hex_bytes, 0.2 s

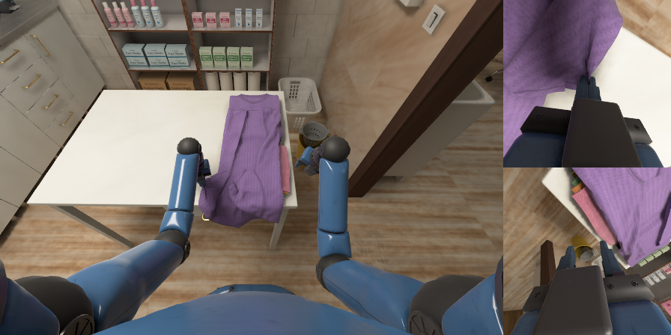R 197 644 452, -11 92 38, -86 -29 43, 48. L -209 768 462, 0 100 1, -97 0 -25, 4. Base. Head 0 55. Camera 1582, 0 82 57, 100 0 0

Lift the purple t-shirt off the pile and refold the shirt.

71D7017E27ED7CC82D7DD800800800800800800F63800800800800800
